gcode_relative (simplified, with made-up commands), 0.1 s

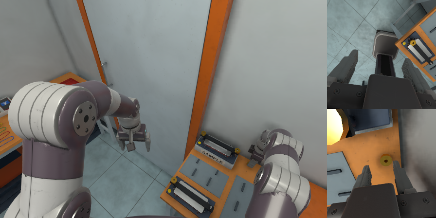R 499 -472 56, 0 0 -100, 84 -55 0, 47. L 390 136 326, 0 0 -100, 0 -100 0, 94. Base. Camera 25 2 901, 72 4 -69, 5 -100 0

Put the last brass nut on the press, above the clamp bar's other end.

T1 G91 G1 X0.5 Y0.0 Z-1.2 A0.0 B0.0 C-3.5 S47.0
